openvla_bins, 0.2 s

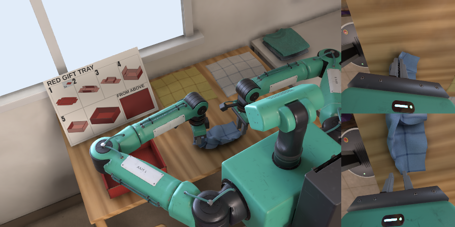R 288 64 1597, 0 72 70, -40 -64 66, 26. L 111 109 1579, 9 69 72, -17 -70 69, 2. Base. Camera 2040, -9 -68 -72

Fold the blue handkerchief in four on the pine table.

129 131 131 128 128 128 60 128 128 128 128 128 128 2 128 128 128
